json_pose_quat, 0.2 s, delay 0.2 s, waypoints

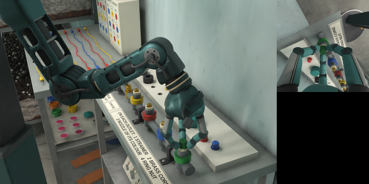R 76 -448 964, 0 0 -100, 24 97 0, 20, tips 0 -18 152, 17 10 151, -15 9 152. Base. Camera -560 -566 1468, 82 30 -48, 32 -95 -5
{"arm": {"position": [0.076, -0.448, 0.964], "rotation": [0.002, 0.120, 0.993, 0.000], "gripper": 0.020, "thumb": [0.000, -0.018, 0.152], "index": [0.017, 0.010, 0.151], "middle": [-0.015, 0.009, 0.152]}, "base": [0.000, 0.000, 0.000]}

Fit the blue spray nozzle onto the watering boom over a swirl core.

{"arm": {"position": [0.089, -0.454, 0.984], "rotation": [0.001, 0.116, 0.993, 0.000], "gripper": 0.029, "thumb": [0.000, -0.022, 0.152], "index": [0.020, 0.012, 0.152], "middle": [-0.019, 0.011, 0.152]}, "base": [0.001, 0.000, 0.000]}
